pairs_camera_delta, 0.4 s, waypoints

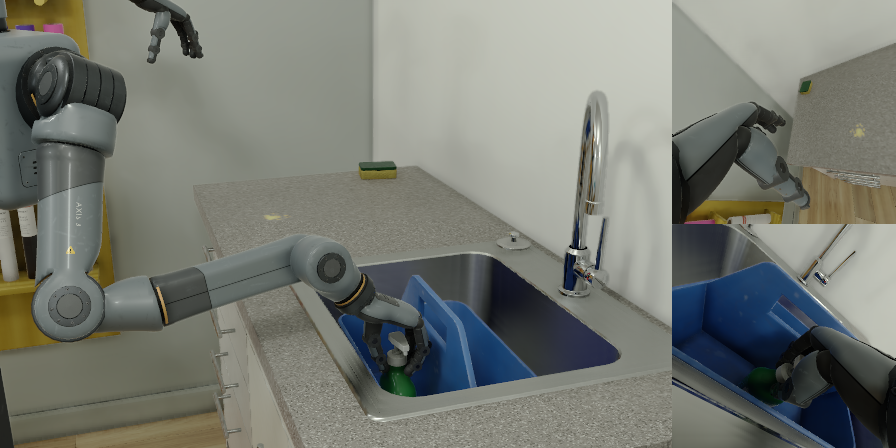R 95 214 1200, 9 94 34, 96 -17 20, 21, tips 17 26 124, 25 64 126, 6 64 125, -13 56 121. L -345 -361 1638, 1 95 32, -64 26 -72, 96, tips 17 13 122, 29 -106 123, 6 -107 125, -18 -107 121. Camera 716, -1 -95 -32

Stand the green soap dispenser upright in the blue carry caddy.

R: position x=+0 y=+2 z=+1 rotation rx=+0.0 ry=-0.1 rz=+0.3 grip=+13 thumb thumb_x=+0 thumb_y=-8 thumb_z=-1 index index_x=+1 index_y=+10 index_z=-1 middle middle_x=+0 middle_y=+9 middle_z=-1 ring ring_x=-2 ring_y=+14 ring_z=+0 | L: position x=+1 y=+0 z=-1
